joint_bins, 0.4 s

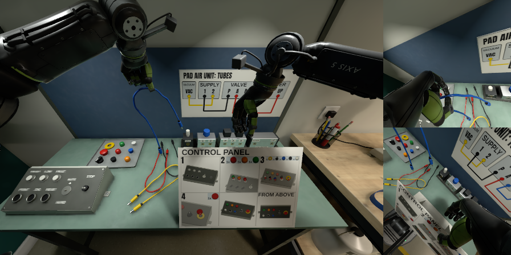R joints 124 42 -102 95 -64 89 -140, 430 -164 324, -50 0 -86, 84 24 -49, 45, tips 15 17 124, 21 77 125, 4 77 125, -13 77 122, -27 80 109. L joints 119 30 -84 88 77 -104 88, 538 147 410, 7 -14 -99, -83 -55 2, 0, tips 18 -35 106, 20 -50 108, 6 -45 63, -10 -43 56, -22 -42 51. Torso joints 444. Base. Head 0 37. Camera 111 0 577, 80 0 -60, 1 -100 0

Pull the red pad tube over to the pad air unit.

128 128 128 129 128 128 128 120 128 128 128 128 128 128 128 128 128 128 128 128 128 128 128 131 114 118 108 127 128 133 0 128 128 128 128 128 128 128 128 128 128 128 128 128 128 128 128 128 128 128 128 128
